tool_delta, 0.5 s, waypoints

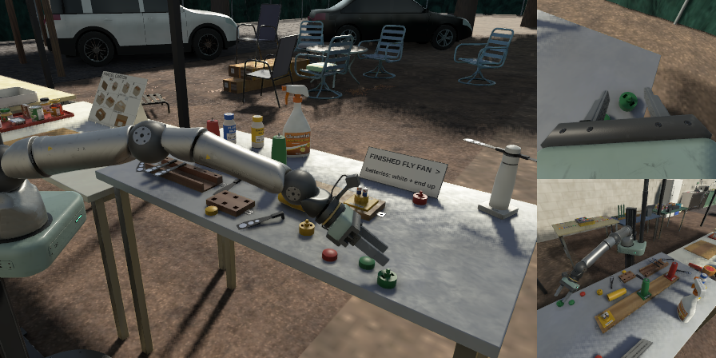R 238 499 726, 78 54 -32, -23 -22 -95, 60. Base. Camera 566, 0 41 91, 100 0 0

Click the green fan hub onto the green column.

R503510516498508529500 B500500500
